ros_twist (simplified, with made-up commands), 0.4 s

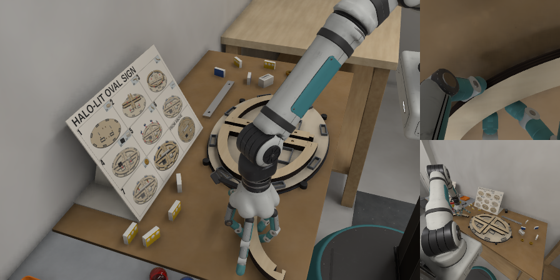R 465 469 37, 1 0 -100, -95 -30 -1, 30, tips 0 -20 146, 113 -36 129, 14 21 146, -14 20 146, -113 -36 129. Base. Camera 380 1117 786, 22 -77 -60, -96 -27 -1

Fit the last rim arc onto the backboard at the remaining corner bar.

twist: {linear: {x: -0.029, y: -0.153, z: 0.132}, angular: {x: 0.02, y: 0.01, z: -0.95}}
gripper: {position: 0.016}
thumb: {thumb_x: 0.000, thumb_y: 0.000, thumb_z: 0.000}
index: {index_x: 0.000, index_y: 0.000, index_z: 0.000}
middle: {middle_x: 0.000, middle_y: 0.000, middle_z: 0.000}
ring: {ring_x: 0.000, ring_y: 0.000, ring_z: 0.000}
little: {little_x: 0.000, little_y: 0.000, little_z: 0.000}
cmd_vel: {linear: {x: 0.000, y: 0.000}, angular: {z: 0.000}}
